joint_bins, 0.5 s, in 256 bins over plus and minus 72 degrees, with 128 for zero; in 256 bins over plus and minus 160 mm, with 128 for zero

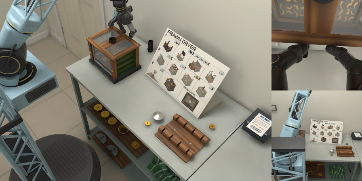R joints 30 36 37 115 -46 29 -48, 712 1 190, 23 1 -97, 4 100 2, 37, tips 0 -31 176, 30 124 157, 0 29 178, -30 125 157. Torso joints 589. Camera -138 -921 1066, 47 48 -74, 71 -71 0

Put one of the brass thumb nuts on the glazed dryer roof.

136 114 121 139 125 114 132 62 128 128 128 128 128 128 128 128 128 128 128 128 128
